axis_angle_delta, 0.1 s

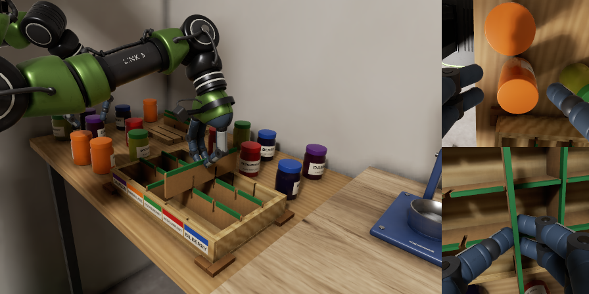R 368 -280 119, 0 13 -99, 0 99 13, 0, tips 0 -7 144, 12 7 146, -12 7 146. L 278 70 141, 0 1 -100, 100 1 0, 56, tips 0 37 145, 12 -36 146, -12 -36 147. Base. Camera -22 -689 380, 67 63 -38, 70 -71 5

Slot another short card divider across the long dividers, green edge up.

right position: 0.1 0.0 -0.6; rotation: -0.95 -0.32 0.05 0.4; gripper: 0.0; thumb: 0.0 2.4 -1.4; index: 0.0 -2.1 -1.1; middle: 0.0 -2.0 -1.1
left position: 0.0 0.0 0.0; gripper: 5.7; thumb: 0.0 0.0 0.0; index: 0.0 0.0 0.0; middle: 0.0 -0.1 0.0
base: 0.0 0.0 0.0
